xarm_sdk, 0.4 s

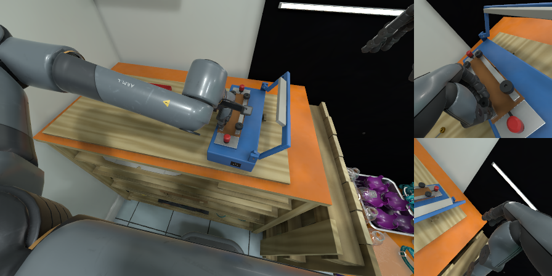R 522 -303 320, 0 0 -100, 97 26 0, 96, tips 17 -13 122, 29 106 123, 6 107 125, -18 107 121. L 477 31 112, -1 0 -100, -98 20 1, 15, tips 17 -30 123, 25 -62 125, 6 -62 124, -13 -42 57. Base. Camera 123 15 482, 59 12 -80, 19 -98 0
right.set_servo_cartesian([522.1, -302.8, 320.5, -179.8, 0.2, 105.0])
right.set_gripper_position(850)
right.move_thumb(16.9, -12.8, 121.9)
right.move_index(29.1, 106.0, 123.5)
right.move_middle(5.6, 107.0, 124.6)
right.move_ring(-18.0, 106.9, 121.1)
left.set_servo_cartesian([477.0, 31.0, 112.0, 179.5, -0.3, -101.5])
left.set_gripper_position(134)
left.move_thumb(16.6, -30.3, 123.2)
left.move_index(24.9, -62.4, 124.7)
left.move_middle(5.6, -61.6, 124.3)
left.move_ring(-13.5, -42.0, 57.0)
base.move(0.0, 0.0, 0.0)

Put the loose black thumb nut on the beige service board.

right.set_servo_cartesian([522.2, -303.1, 320.3, -179.8, 0.2, 105.0])
right.move_thumb(16.8, -12.7, 121.9)
right.move_index(29.1, 105.9, 123.5)
right.move_ring(-18.0, 106.8, 121.1)
left.set_servo_cartesian([479.0, 30.6, 112.0, 179.5, 0.3, -51.0])
left.set_gripper_position(4)
left.move_thumb(19.3, -49.1, 117.2)
left.move_index(23.9, -51.3, 121.3)
left.move_middle(5.6, -53.9, 120.4)
left.move_ring(-13.3, -41.6, 57.3)
